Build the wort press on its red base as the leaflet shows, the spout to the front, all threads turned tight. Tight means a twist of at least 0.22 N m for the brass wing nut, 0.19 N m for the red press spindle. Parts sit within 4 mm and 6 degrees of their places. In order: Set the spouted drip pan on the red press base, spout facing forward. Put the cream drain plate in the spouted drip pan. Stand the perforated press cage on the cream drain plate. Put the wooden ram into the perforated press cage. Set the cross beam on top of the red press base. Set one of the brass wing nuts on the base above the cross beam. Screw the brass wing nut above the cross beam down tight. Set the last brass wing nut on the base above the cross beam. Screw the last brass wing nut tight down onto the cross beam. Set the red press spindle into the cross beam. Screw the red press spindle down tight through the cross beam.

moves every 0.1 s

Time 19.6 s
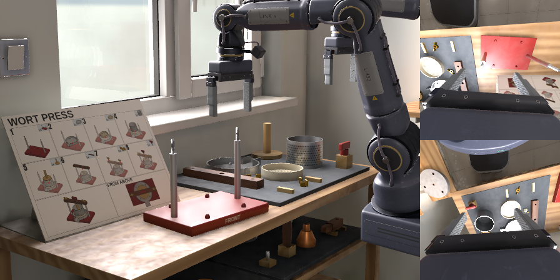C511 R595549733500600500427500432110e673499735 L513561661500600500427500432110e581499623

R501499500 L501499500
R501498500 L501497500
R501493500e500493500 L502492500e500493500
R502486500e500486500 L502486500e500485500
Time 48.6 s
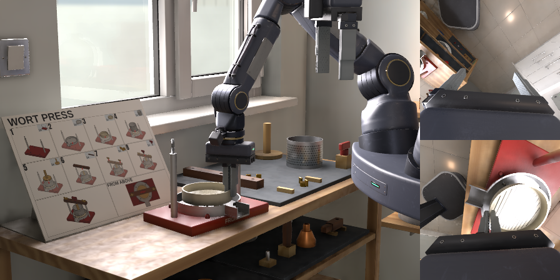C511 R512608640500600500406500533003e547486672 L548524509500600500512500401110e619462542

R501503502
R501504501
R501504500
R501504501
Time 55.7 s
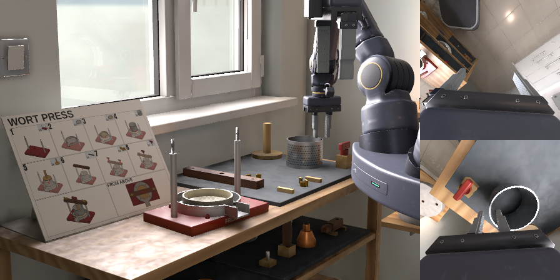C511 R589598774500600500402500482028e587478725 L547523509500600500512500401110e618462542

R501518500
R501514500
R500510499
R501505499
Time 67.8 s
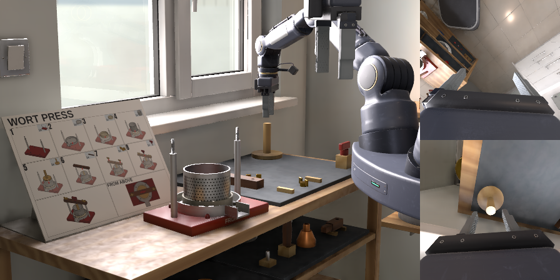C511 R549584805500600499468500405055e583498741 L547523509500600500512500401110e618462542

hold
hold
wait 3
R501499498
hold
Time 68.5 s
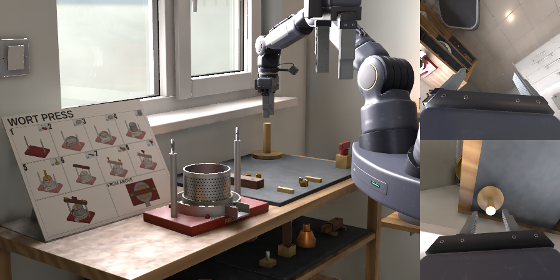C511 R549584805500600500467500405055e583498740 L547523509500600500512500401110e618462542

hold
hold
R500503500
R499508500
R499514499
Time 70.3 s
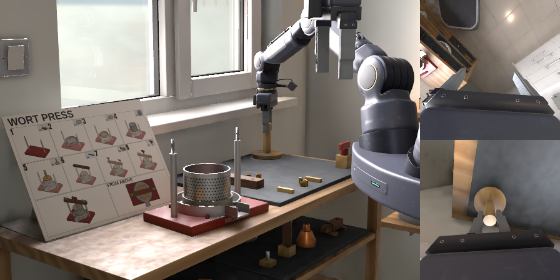C511 R548597805500600500467500405026e581504743 L547523509500600500512500401110e618462542

hold
hold
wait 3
R503493498
R505485496
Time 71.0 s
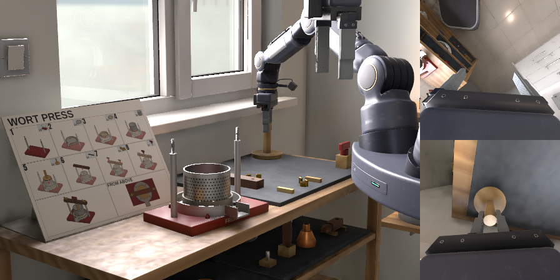C511 R548596805500600499467499405025e581503743 L547523509500600500512500401110e618462542

R510474492
R512466486
R504463475
R493466463
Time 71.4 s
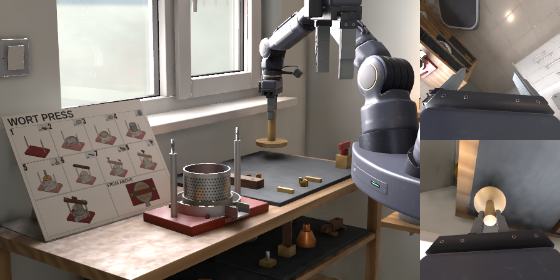C511 R551584799499600500467500406025e585491737 L548523509500600500512500401110e618462542

R486471454500499499500
R484475450
R483477449500499500500
R484479449
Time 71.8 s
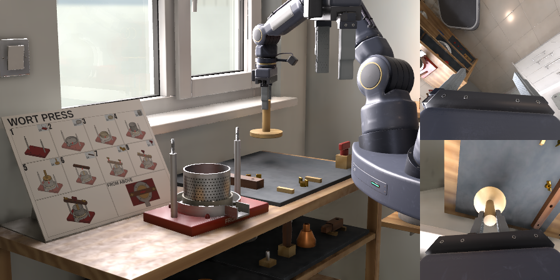C511 R544573779500600501468501405025e587478724 L547524509500600500512500401110e618462542

R483480448
R483482449499499500500
R483482448
R484482448
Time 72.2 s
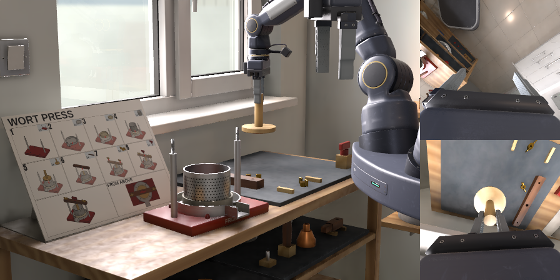C511 R536566757500600500469500405025e591470715 L547524509500600500512500401110e618462542

R483481448500499500500
R483481448
R483481448
R483482448
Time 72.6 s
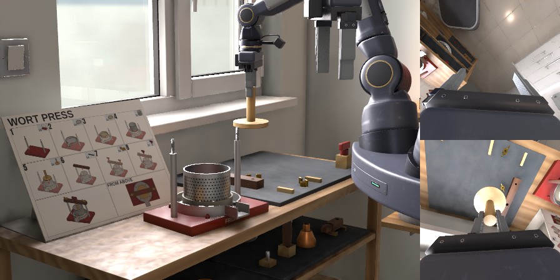C511 R529558735500600500470501405025e594466708 L547524509500600500512500401110e618462542

R483482447499499500500
R484482449
R484482449
R483482449500499500500
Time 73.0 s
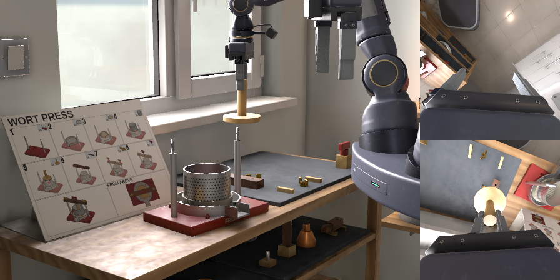C511 R521551712500600500471500404025e594464706 L547524509500600500512500401110e618462542

R483482449
R483482448
R483482448499499501500e483504497
R483483449
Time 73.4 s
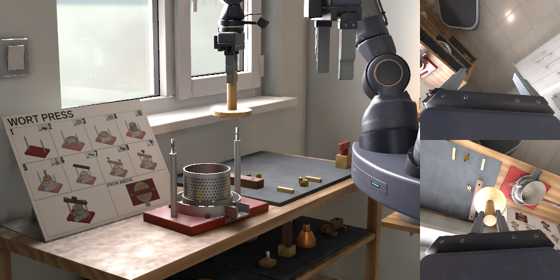C511 R513543690500600500472500404025e588465704 L547524509500600500512500401110e618462542

R483484448
R484486448500499500500
R483491446
R483499448
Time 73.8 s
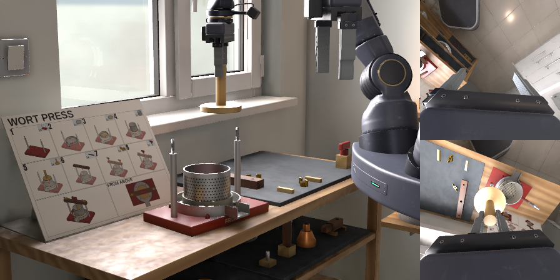C511 R506538668500600500473500404025e577468698 L547524509500600500512500401110e619462542

R484512451
R486524455500499501500
R489537466
R493545477499499500500
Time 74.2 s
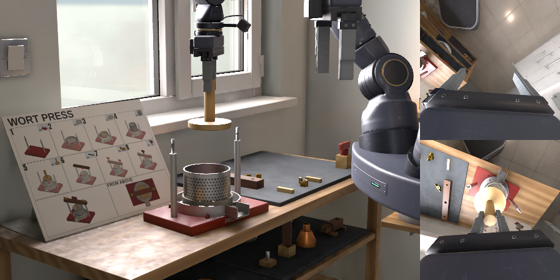C511 R499547649500600501474501404025e564473690 L547524509500600500512500401110e619462542

R497547487
R499541495
R501529500
R501518501
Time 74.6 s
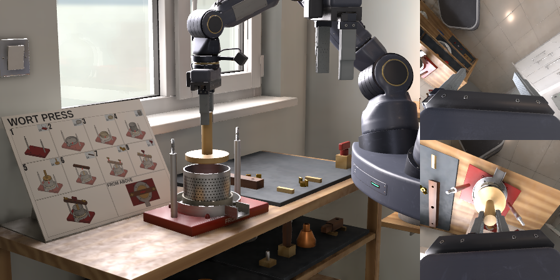C511 R498565645500600500474500403025e557477687 L547524509500600500512500401110e619462542

R501508501
hold
hold
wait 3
R501499502
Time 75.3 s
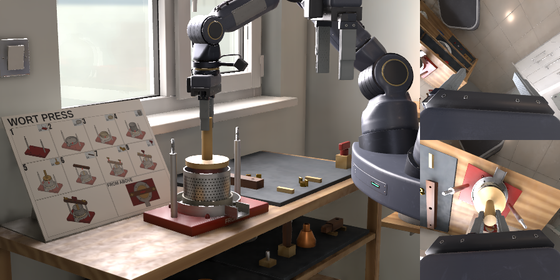C511 R498567645500600500474500403025e556478687 L547524509500600500512500401110e619462542

hold
hold
hold
R501500501
R501502501
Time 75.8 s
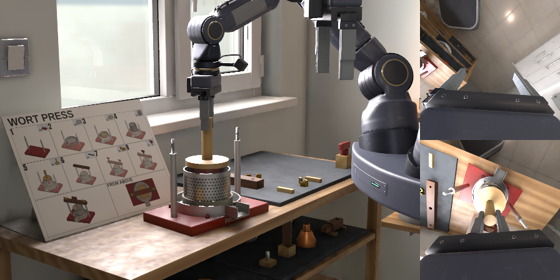C511 R498568645500600500474500403025e557478687 L547524509500600500512500401110e619462542

R501504500
R500505500
R501505501
R501504501e496504502
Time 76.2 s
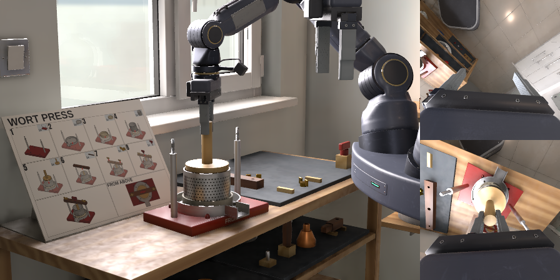C511 R498570645500600500474500403025e556479687 L547524509500600500512500401110e619462542

R501504501
R501504501
R501503500
hold
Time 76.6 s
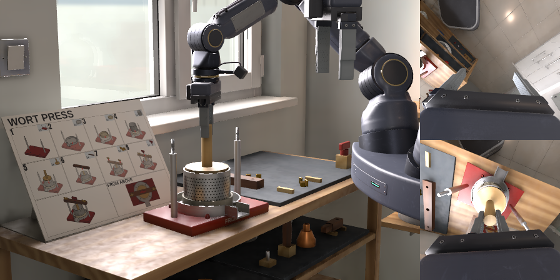C511 R497572645500600500474500403025e555480688 L547524509500600500512500401110e619462542

hold
hold
R501504500
R501509501
R501515501
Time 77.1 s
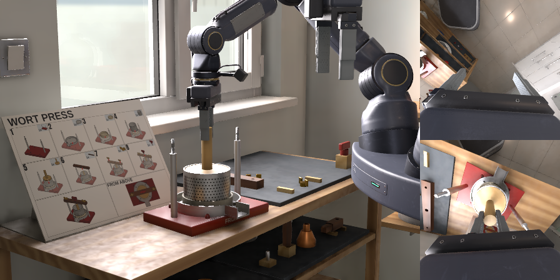C511 R498574645500600500474500403025e554480687 L548524509500600500512500401110e619462542

R501518501
R501520501
R501520501
R501520501
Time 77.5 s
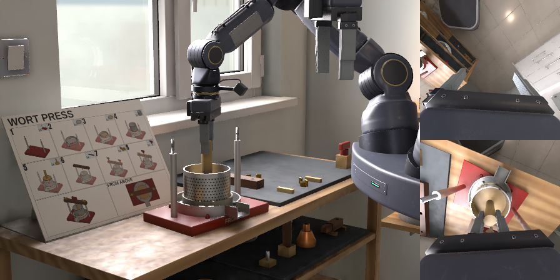C511 R497583645500600500474500403025e551483686 L547524509500600500512500401110e619462542

R501519500
R501515500
R501511501
R501507501
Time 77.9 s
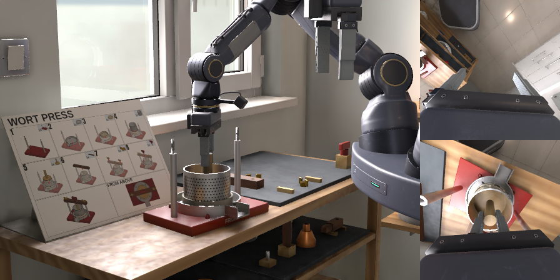C511 R498590645500600500474500403025e548486685 L547524509500600500512500401110e619462542

R501503501
R501501500
hold
hold
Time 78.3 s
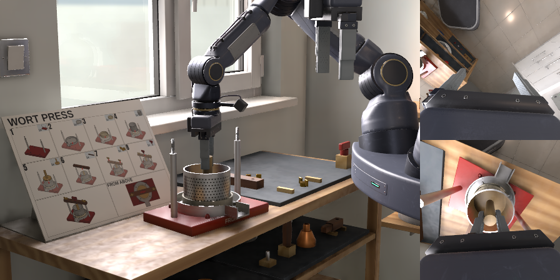C511 R498591645500600500474500403025e548487685 L547524509500600500512500401110e619462542

hold
R501499501
R501499501500500500520
hold
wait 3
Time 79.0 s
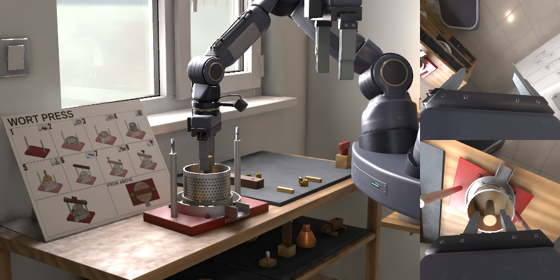C511 R498591645500600500474500403045e548487685 L547524509500600500512500401110e619462542

hold
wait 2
R501494501500500500515
R501486503
R502473508500501500500
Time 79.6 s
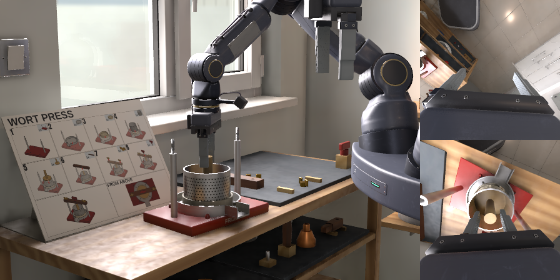C511 R498588645500600500474500403046e549486686 L547524509500600500512500401110e619462542

R503465516500503500500
R505469530500505500500
R507481544500507500500e520488525
R508494552500508500500e518493527
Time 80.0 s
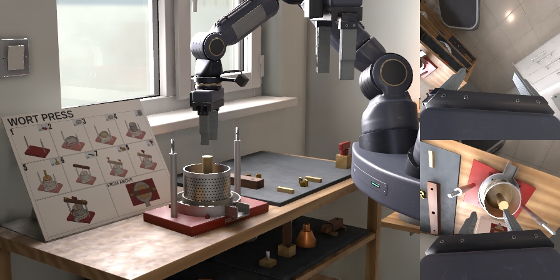C511 R499577657500600500468500405060e557479693 L548524509500600500512500401110e619462542

R508506554500508500500
R508514552500508500500
R508518552500508500500
R508520550500508500500
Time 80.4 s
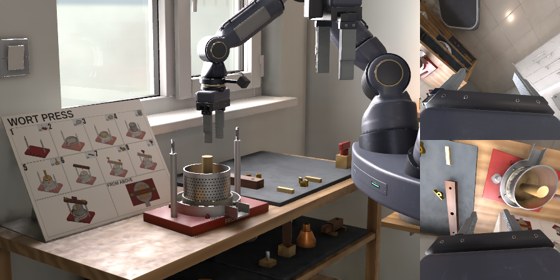C511 R502581679500600499457499410060e563478702 L548524509500600500512500401110e619462542

R508522550501508500500
R508523550501508500500
R508524550500508500500
R508525549500508500500
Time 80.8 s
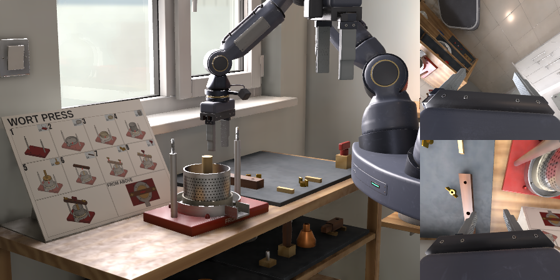C511 R506591701500600500446500416060e564481709 L547524509500600500512500401110e619462542

R507526547500507500500
R506526542500506500500e497517520
R506525536501506500500
R504520523501504501500
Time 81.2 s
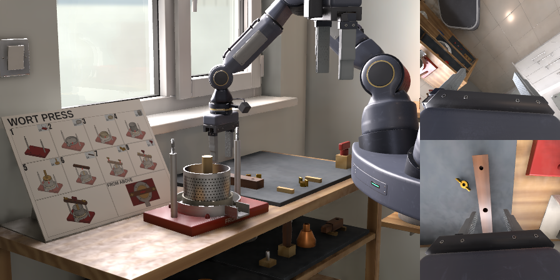C511 R508603719501600500438500421060e562488717 L547524509500600500512500401110e619462542

R503514512
R502507504500501500500
R501502501
hold
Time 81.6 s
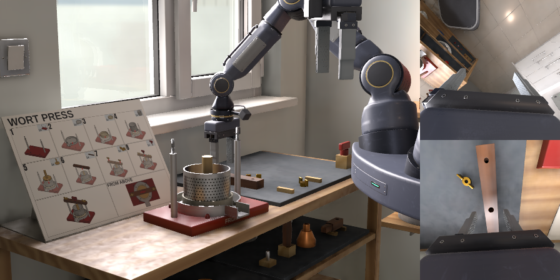C511 R509607722500600500437500423060e561490719 L547524509500600500512500401110e619462542

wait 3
R501499499
hold
R500499499
hold
hold
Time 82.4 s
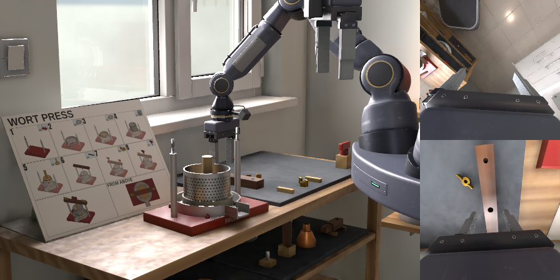C511 R508607721500600500437500423060e561490719 L547524509500600500512500401110e619462542

hold
R501505500
R500512500
R500518500
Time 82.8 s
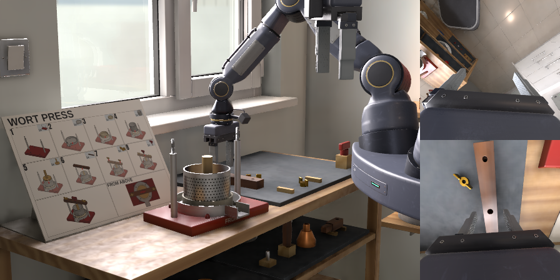C511 R508610721500600500437500423060e560492719 L547524509500600500512500401110e619462542

R500520500
R501519500
R501514500
R501507500
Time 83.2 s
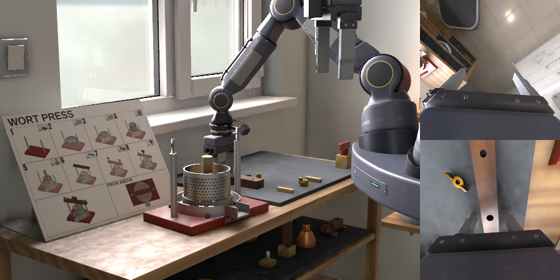C511 R508618721501600500437500423060e556497719 L547524509500600500512500401110e619462542

hold
hold
R501500499500500501460
R501500499500500500460
R501499500500500500460
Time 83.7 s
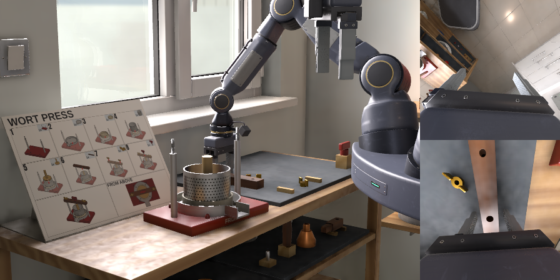C511 R508618721500600500437500423060e556497719 L547524509500600500512500401110e619462542

hold
hold
R501499500500500500460
R501499500500500500490
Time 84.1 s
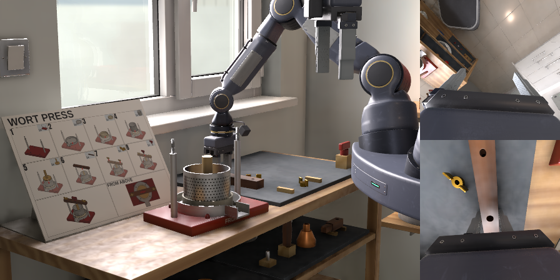C511 R508618721500600500437500423036e556497719 L547524509500600500512500401110e619462542

R501499500500500500490
R501499500500500500490
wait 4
R502494498
R504486497
R509476493
R512467490500499500500
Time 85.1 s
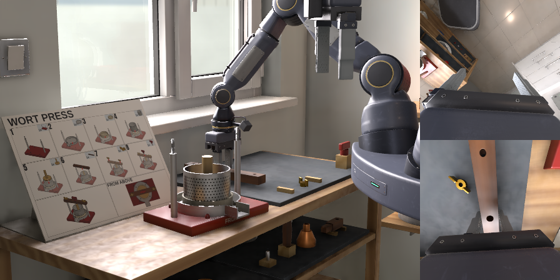C511 R510613720500600500437500423036e559493718 L547524509500600500512500401110e619462542

R509458487500496500500
R502453484500493500500
R497453477500488500500
R495455470500483500500e516482491
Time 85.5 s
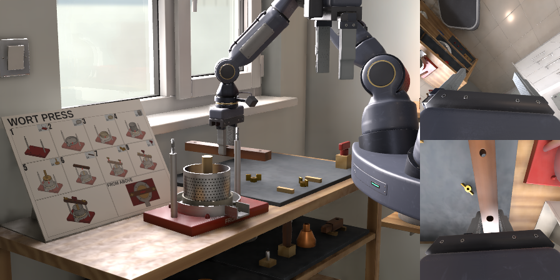C511 R511594713500600500445500416036e568481714 L548524509500600500512500401110e619462542

R494459465500479499500
R493461461500477500500
R493466459500476500500
R492466456500475500500
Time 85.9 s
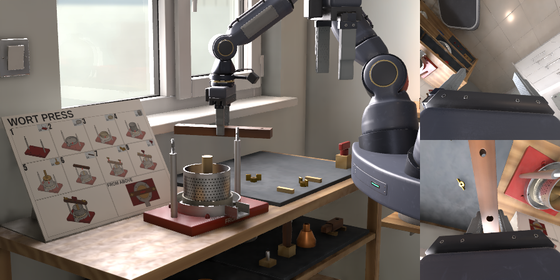C511 R508578697500600500476500403036e572475709 L547524509500600500512500401110e619462542

R492468455500474500500
R491470454499474500500
R492471453499473500500
R492473454500474500500
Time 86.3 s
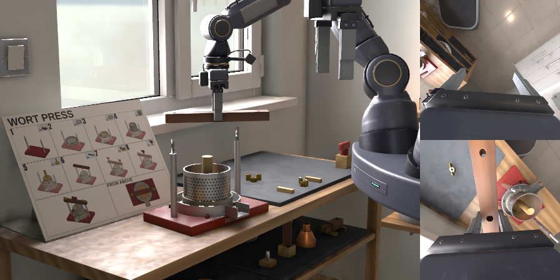C511 R504565677500600500514500401036e570474704 L547524509500600500512500401110e619462542

R492475451500472500500
R491478450500472500500
R491486450500471500500
R492497453500473500500e475514484
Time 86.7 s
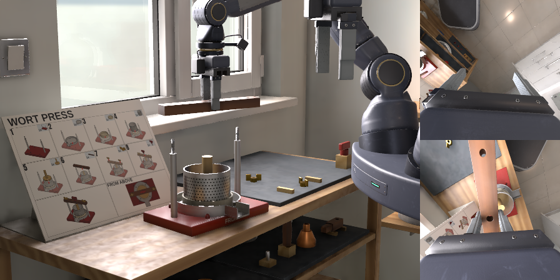C511 R500557656500600501554500416036e562476697 L547524509500600500512500401110e619462542

R494512464499480500500
R497523480499488501500
R499522493500495501500
R501516498
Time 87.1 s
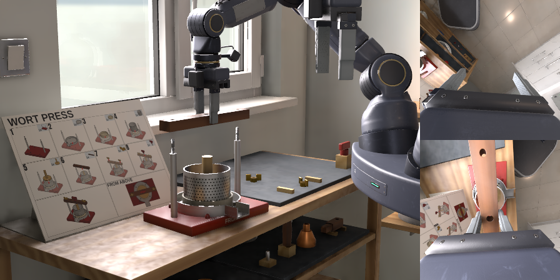C511 R498564645500600500570500429036e555482693 L547524509500600500512500401110e619462542

R501508501500500500500
hold
R501499501
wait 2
R501500501
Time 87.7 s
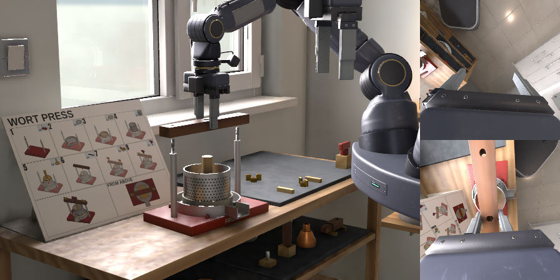C511 R498567645500600501570500429036e554482693 L548524509500600500512500401110e619462542

R501502501499500500500
R501504501
R501504500
R501503500
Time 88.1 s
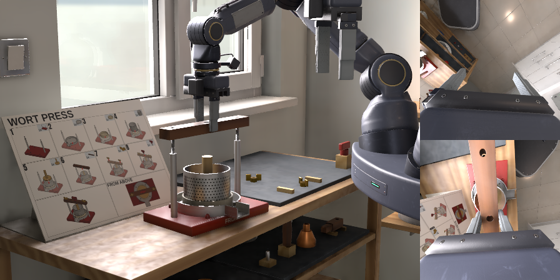C511 R498568645500600500570500429036e553483693 L547524509500600500512500401110e619462542

R501503501
R501503501
R501503501
hold
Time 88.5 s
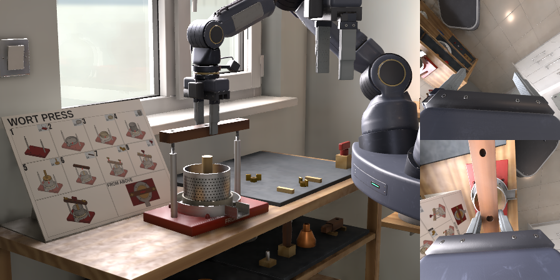C511 R498570645500600500570500429036e553483693 L547524509500600500512500401110e619462542

hold
R501499500
hold
R501500500
R501505501
R501510501
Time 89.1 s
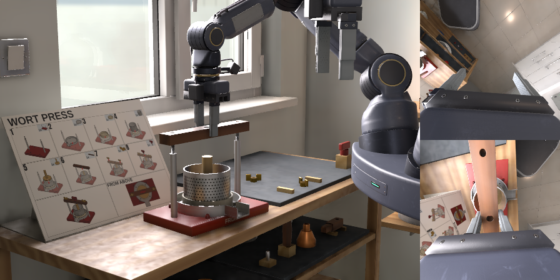C511 R498572645500600500570500429036e553484693 L548524509500600500512500401110e619462542

R501513501
R501512501
R501509501
R501505501
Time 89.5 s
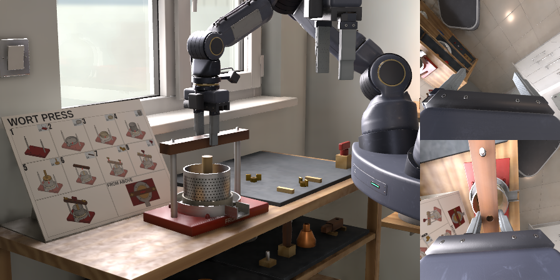C511 R498577645500600500570500429036e551485693 L547524509500600500512500401110e619462542

hold
hold
R501499500
hold
R501500500500500500519
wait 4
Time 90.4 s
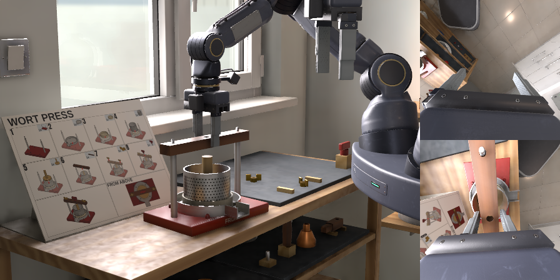C511 R498577645500600500570500429053e550486693 L547524509500600500512500401110e619462542

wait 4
R501499501
hold
R501499502
hold
hold
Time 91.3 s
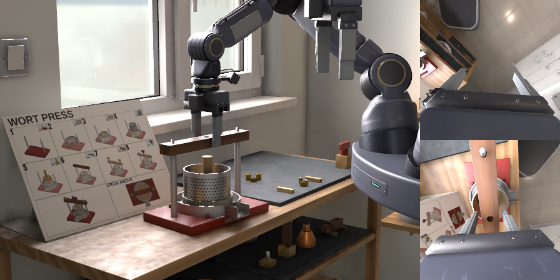C511 R498577645500600500570500429055e551486693 L547524509500600500512500401110e619462542

hold
R501493501500500500511
R503485502
R507473505500501500500
R513466511500502500500
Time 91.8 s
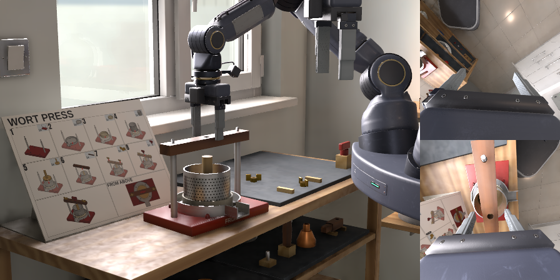C511 R499571646500600500570500429066e554483694 L547524509500600500512500401110e619462542

R524469521500504500500
R533479531500505500500
R539491536500506500500
R541502537500506500500
